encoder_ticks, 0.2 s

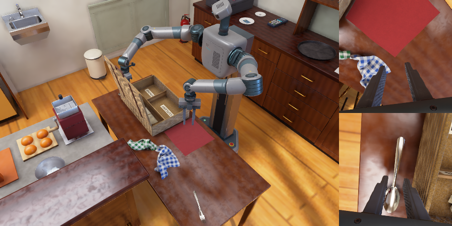R joints 74 59 -91 86 83 -75 29, 617 -465 46, 0 0 -100, 2 100 0, 32. L joints 119 45 -124 117 -89 75 -63, 568 288 243, 13 16 -98, -76 65 0, 41. Torso joints 790. Base. Camera 1259 1087 1403, -40 -58 -71, -82 58 -1
2892,2716,1017,3023,2988,1193,2380,32,3400,2559,640,3385,1040,2905,1335,41,790,0,0,2048

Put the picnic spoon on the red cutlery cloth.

2887,2713,1017,3019,2986,1198,2380,32,3400,2559,641,3384,1040,2905,1335,41,790,0,0,2048
